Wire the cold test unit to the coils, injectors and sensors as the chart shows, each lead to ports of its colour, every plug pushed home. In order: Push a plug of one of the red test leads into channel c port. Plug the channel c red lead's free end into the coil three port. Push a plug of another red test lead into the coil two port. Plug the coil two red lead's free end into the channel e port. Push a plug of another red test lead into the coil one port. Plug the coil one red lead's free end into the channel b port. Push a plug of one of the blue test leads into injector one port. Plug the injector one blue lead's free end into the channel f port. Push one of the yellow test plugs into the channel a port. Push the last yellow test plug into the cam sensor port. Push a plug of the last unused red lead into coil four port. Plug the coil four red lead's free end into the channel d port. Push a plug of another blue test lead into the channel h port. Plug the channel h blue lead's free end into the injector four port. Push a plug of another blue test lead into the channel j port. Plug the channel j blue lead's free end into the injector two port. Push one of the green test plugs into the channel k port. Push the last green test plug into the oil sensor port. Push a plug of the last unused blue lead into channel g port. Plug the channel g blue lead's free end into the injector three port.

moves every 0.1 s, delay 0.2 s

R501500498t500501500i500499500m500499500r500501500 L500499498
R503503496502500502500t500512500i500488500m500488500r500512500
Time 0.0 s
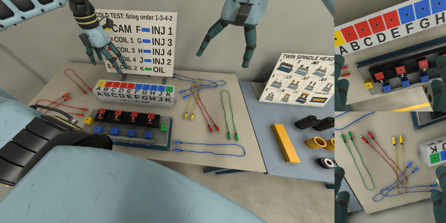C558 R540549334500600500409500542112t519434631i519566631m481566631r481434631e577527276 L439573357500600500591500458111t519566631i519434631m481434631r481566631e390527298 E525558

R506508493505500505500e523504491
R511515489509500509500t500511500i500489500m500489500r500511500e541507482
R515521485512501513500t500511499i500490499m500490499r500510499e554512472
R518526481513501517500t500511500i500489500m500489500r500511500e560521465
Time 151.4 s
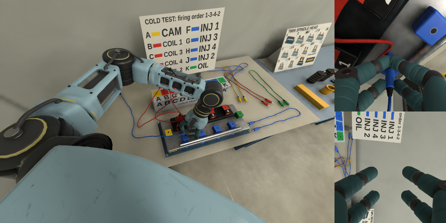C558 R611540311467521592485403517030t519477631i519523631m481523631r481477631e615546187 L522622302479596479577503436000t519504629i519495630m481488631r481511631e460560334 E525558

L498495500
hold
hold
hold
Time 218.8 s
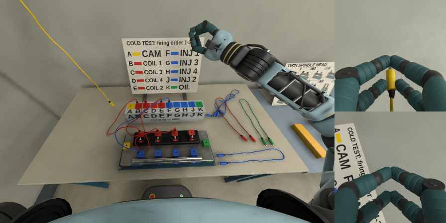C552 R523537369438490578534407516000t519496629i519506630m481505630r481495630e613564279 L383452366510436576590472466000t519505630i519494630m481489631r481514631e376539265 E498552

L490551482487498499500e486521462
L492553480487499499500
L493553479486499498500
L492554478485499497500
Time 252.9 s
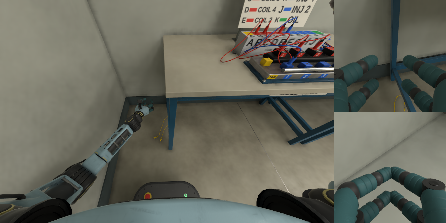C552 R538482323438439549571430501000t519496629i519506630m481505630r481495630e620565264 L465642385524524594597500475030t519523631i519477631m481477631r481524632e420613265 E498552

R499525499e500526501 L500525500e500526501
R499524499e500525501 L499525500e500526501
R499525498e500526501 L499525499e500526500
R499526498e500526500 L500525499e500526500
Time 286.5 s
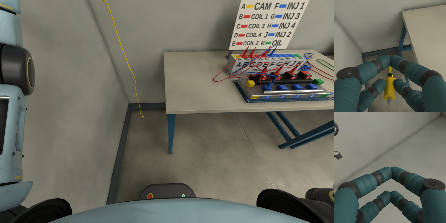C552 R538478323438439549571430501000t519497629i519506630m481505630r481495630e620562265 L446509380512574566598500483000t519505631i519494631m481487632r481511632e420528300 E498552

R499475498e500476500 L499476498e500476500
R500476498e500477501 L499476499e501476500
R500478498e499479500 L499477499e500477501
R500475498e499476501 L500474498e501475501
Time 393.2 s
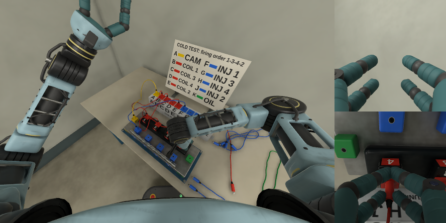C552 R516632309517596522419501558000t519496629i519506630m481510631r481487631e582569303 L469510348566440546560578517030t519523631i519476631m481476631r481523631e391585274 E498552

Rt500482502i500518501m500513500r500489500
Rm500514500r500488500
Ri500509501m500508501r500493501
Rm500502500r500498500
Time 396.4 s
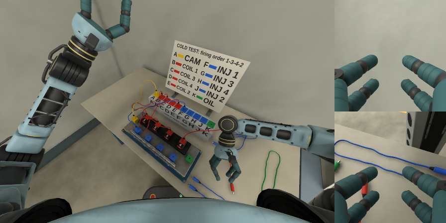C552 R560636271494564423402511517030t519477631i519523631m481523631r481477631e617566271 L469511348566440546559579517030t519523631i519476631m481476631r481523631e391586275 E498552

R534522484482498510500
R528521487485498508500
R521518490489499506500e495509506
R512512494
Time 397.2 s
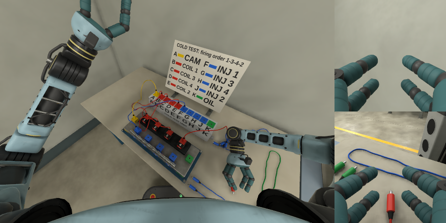C552 R574645265488539409401500513030t519477631i519523631m481523631r481477631e615571271 L469510348566440546559579517030t519523631i519476631m481476631r481523631e390585275 E498552

hold
hold
R499500499
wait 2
R499508501498501501500t500505500i500495500m500496500r500505500
R499517502495502501500
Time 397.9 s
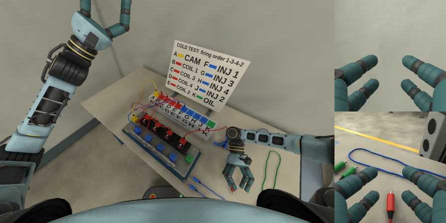C552 R574645265489539409401500512030t519477631i519523631m481523631r481477631e615571272 L469510348566440546559579517030t519523631i519476631m481476631r481523631e390585275 E498552

R499522503m500496500
R500522502t500504499i500494498m500494498r500506498
R500517501t500511496i500483493m500483494r500517493
R500511499t500503499i500494498m500495498r500506498
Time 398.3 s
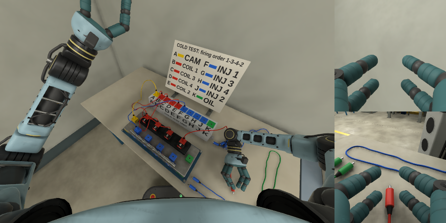C552 R574651266487535407401500514020t519482631i519518631m481519631r481482631e612576275 L469510348566440546559579517030t519523631i519476631m481476631r481523631e390585275 E498552

Rt500497501i500504502m500503502r500496502
Rm500506503r500493503
Rm500505503r500493503
Rm500505503
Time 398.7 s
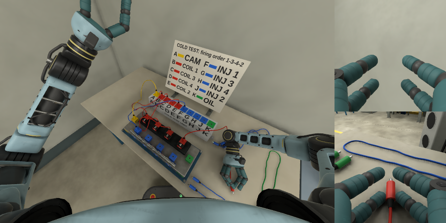C552 R574654266487535407401500514015t519483630i519515630m481515630r481486630e611577276 L469510348566440546559578517030t519523631i519476631m481476631r481523631e391585275 E498552

R500502499m500506502r500493502
Rr500493502
Rm500506501r500493502
Rt500504501i500495500m500497501r500503501
Rm500496501
Rt500505500i500495500m500495500r500504500
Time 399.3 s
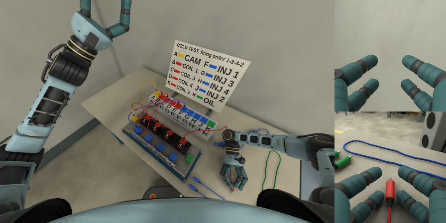C552 R574654266487535407401500514018t519483631i519517631m481516631r481484631e611577276 L469510348566440546560578517030t519523631i519476631m481476631r481523631e391585275 E498552

Rt500506500i500495500m500493500r500506500
Rt500506500i500495500m500492499r500507499
Rt500505500i500495500r500507499
Rt500506500i500495500m500496499r500503499
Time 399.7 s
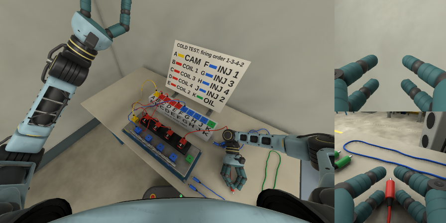C552 R574654266487535407401500514004t519490631i519511631m481514632r481485632e611577276 L469510348566440546560578517030t519523631i519476631m481476631r481523631e391585275 E498552

Rt500501499i500499499m500495498r500504498
R501500498t500503498i500495497m500490496r500509496
R501496498t500507496i500489494m500484493r500516494
R501489498t500511495i500484492m500478490r500521491
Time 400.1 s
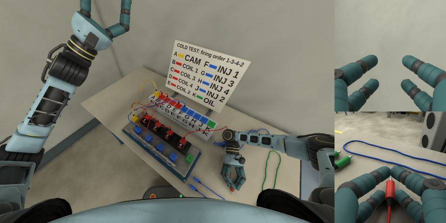C552 R574654266487535407401500514000t519493631i519507631m481513632r481486632e611577276 L469510348566440546560578517030t519523631i519476631m481476631r481523631e391585275 E498552

R500480499t500510495r500520491
R500479499m500479490
hold
hold
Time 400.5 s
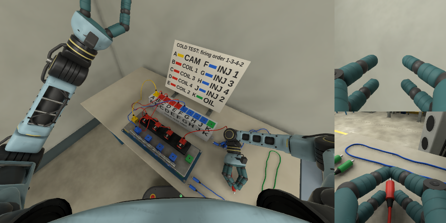C552 R574649266487535407401500514000t519495630i519506630m481512632r481487631e613574274 L469510348566440546559579517030t519523631i519476631m481476631r481523631e390585275 E498552

R500498499
hold
hold
R493491499501500499500
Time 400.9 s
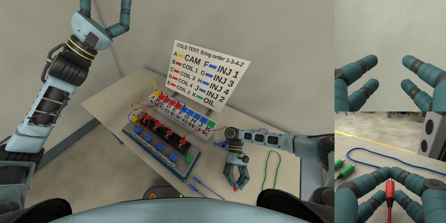C552 R574648266487535407401500514000t519495630i519506630m481512632r481487631e613574273 L469510348566440546559579517030t519523631i519476631m481476631r481523631e390585275 E498552

R485483499502500498500
R473474501505500496500
R462470502507501494500
R451468503509501492500e498489510
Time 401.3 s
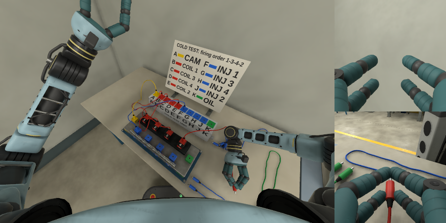C552 R570643266488538408401502514000t519495630i519506630m481512632r481487631e614572273 L469510348566440546559579517030t519523631i519476631m481476631r481523631e390585275 E498552

R444467504510502491500
R441467506511502490500
R440468509512503490500
R440468512513503490500
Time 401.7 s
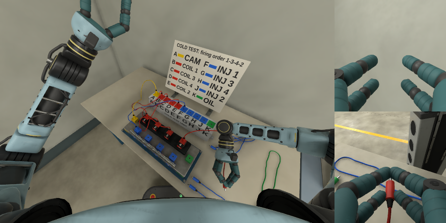C552 R553633268492549414402510516000t519495630i519506630m481512632r481487631e613569277 L469510348566440546559578517030t519523631i519476631m481476631r481523631e391585275 E498552

R440469514514504490500
R441470518515505489500e465491540
R442471521516505489500
R443472526517506489500
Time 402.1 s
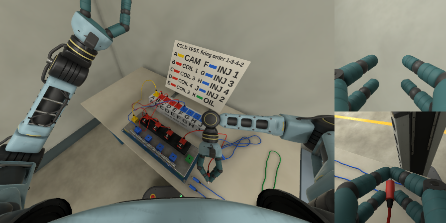C552 R533623273496564423404520521000t519495630i519506630m481512632r481487631e604568289 L469510348566440546560578517030t519523631i519476631m481476631r481523631e391585275 E498552

R445473530518506489500
R448476536519507489500
R452478540519507489500
R457481545520508490500e450472523
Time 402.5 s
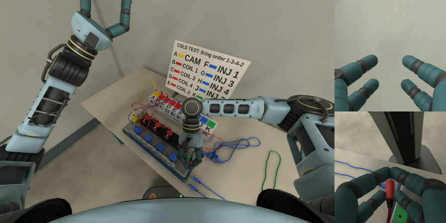C552 R515614284502578437409528532000t519495630i519506630m481512632r481487631e588562302 L469510348566440546560578517030t519523631i519476631m481476631r481523631e391585275 E498552

R462484549521508490500
R468486554521508491500
R474488557521509491500
R480489560521509492500
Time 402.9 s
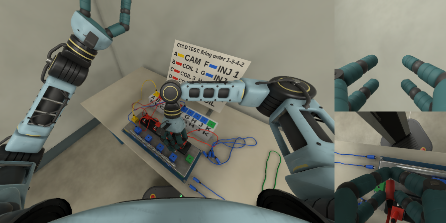C552 R502609300508589456416530546000t519495630i519506630m481512632r481487631e572553309 L469510348566440546560578517030t519523631i519476631m481476631r481523631e391585275 E498552

R485491563521509493500
R490493565521508494500e473482501
R495494566520508495500
R500495566520507495500
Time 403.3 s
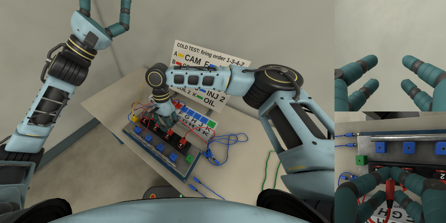C552 R496606325514597478425525562000t519495630i519506630m481512632r481487631e562547310 L469510348566440546560578517030t519523631i519476631m481476631r481523631e391585275 E498552

R503496566519507496500
R507497566519507496500
R510497566518507497500
R512499565517506497500e477499498
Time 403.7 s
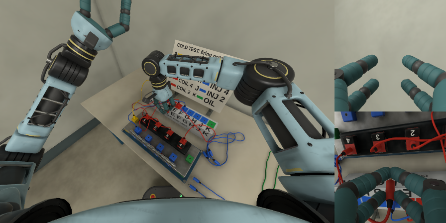C552 R497605344517598494431516571000t519495630i519506630m481512632r481487631e554545310 L469510348566440546560578517030t519523631i519476631m481476631r481523631e391585274 E498552

R514504562516505497500
R514513554515504498500
R513521544512504499500
R510527530509502499500
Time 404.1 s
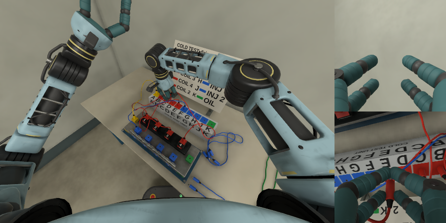C552 R501606366521597509437506577000t519495630i519506630m481512632r481487631e547546309 L469510348566440546560578517030t519523631i519476631m481476631r481523631e391585274 E498552

R507529518506501499500
R504521508
L501499498
hold
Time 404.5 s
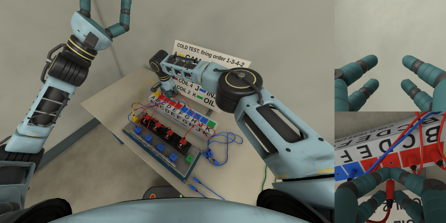C552 R503616374522596516439501579000t519495630i519506630m481512632r481487631e543552309 L469510348566440546560578517030t519523631i519476631m481476631r481523631e391585274 E498552

hold
R502500499
hold
hold
R502506499501499499500
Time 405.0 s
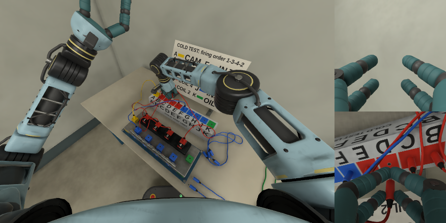C552 R503616374522596517439500579000t519495630i519506630m481512632r481487631e543552309 L469510348566440546560578517030t519523631i519476631m481476631r481523631e391585274 E498552

R503514498502497497500
R504521498502496496500
R504523498502496495500
R503521498502497496500
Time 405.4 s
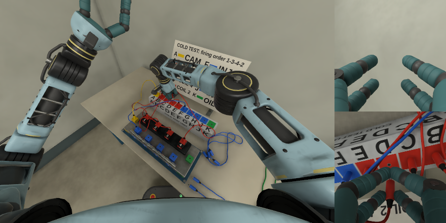C552 R503619374524595518437501578000t519495630i519506630m481512632r481487631e542554309 L469510348566440546560578517030t519523631i519476631m481476631r481523631e391585274 E498552

R502516498
R502512498
R502508498
hold
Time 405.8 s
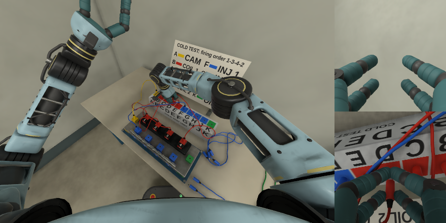C552 R504626374527594520435502576000t519495630i519506630m481512632r481487631e541557308 L469510348566440546560578517030t519523631i519476631m481476631r481523631e391585274 E498552

R501502498
hold
hold
hold
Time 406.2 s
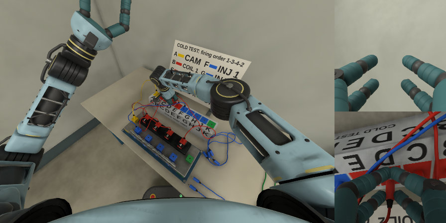C552 R504628374527594521435502576000t519495630i519506630m481512632r481487631e541558308 L469510348566440546560578517030t519523631i519476631m481476631r481523631e391585274 E498552

hold
R502500498
R503500498
hold
hold
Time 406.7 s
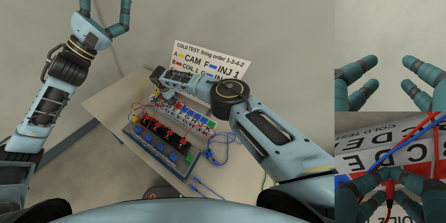C552 R504628374527594521435502576000t519495630i519506630m481512632r481487631e541558308 L469510348566440546560578517030t519523631i519476631m481476631r481523631e391585274 E498552

hold
R501500497497499503500
R500500496495498505500
R500500496496498505500
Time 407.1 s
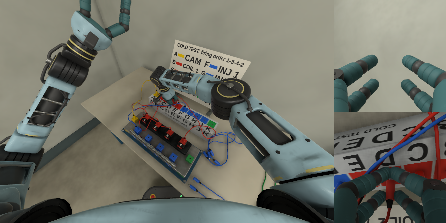C552 R504628374525595519434502575000t519495630i519506630m481512632r481487631e542558308 L469510348566440546560578517030t519523631i519476631m481476631r481523631e391585274 E498552

hold
R501500497
hold
hold
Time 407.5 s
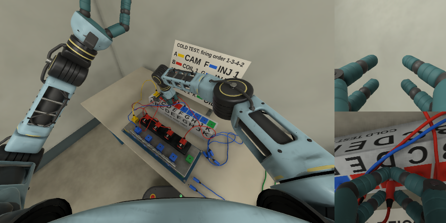C552 R504628373522596517433502574000t519495630i519506630m481512632r481487631e543558309 L469510348566440546560578517030t519523631i519476631m481476631r481523631e391585274 E498552

hold
Rt500516491i500475484m500469482r500530483
Rt500524483i500464471m500458468r500541469
R501501498t500525482i500463469m500457466r500542467
Rr500542467
R501502498
R501503498
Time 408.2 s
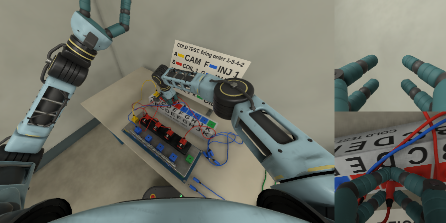C552 R504628373522596517433502574000t519496629i519505630m481511631r481488631e543558309 L469510348566440546560578517030t519523631i519476631m481476631r481523631e391585274 E498552

R501506498
R501508498
R501511498
R502512498
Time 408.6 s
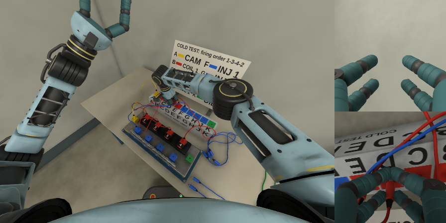C552 R504629373522596518433502574000t519496629i519505630m481511631r481488631e543559309 L469510348566440546560578517030t519523631i519476631m481476631r481523631e391585275 E498552

R502511499
R502509499
hold
hold
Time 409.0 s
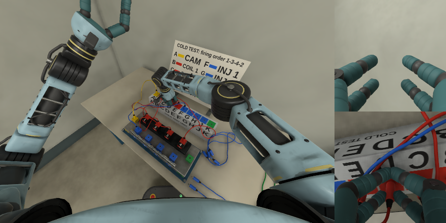C552 R504630374522596518433501574000t519496629i519505630m481511631r481488631e542560309 L469510348566440546560578518030t519523631i519476631m481476631r481523631e391585275 E498552

R502501498e498499501
R502496498e501496501
R503495499e501495501
hold
